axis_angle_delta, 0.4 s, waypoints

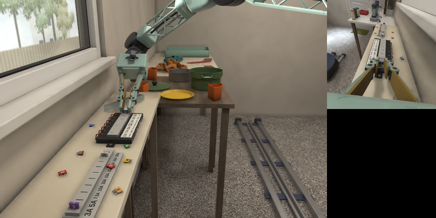R 946 -272 53, 2 81 -58, 100 -2 1, 18. Camera 734 696 376, 7 -94 -33, -100 -7 -1

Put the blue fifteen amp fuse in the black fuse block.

position: 0.0 0.1 -0.1; rotation: -0.91 0.41 0.05 0.7; gripper: 2.8
